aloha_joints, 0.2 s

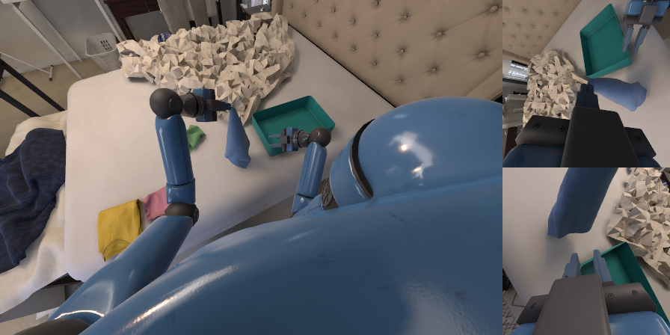R joints 41 -3 122 49 -96 -104, 466 -330 189, 67 42 -62, 75 -34 58, 28. L joints -27 34 108 33 -94 -86, 554 -164 385, 29 -76 -58, -63 30 -72, 1. Torso joints 586. Base. Camera 89 -30 809, 42 -21 -88, -45 -89 0
[-0.475, 0.595, 1.884, 0.577, -1.648, -1.497, 0.01, 0.720, -0.045, 2.135, 0.861, -1.681, -1.813, 0.30, 0.586, 0.000, 0.000, 0.000]

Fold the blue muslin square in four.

[-0.464, 0.548, 1.917, 0.568, -1.650, -1.506, 0.00, 0.720, -0.046, 2.136, 0.861, -1.681, -1.813, 0.30, 0.586, 0.000, 0.000, 0.000]
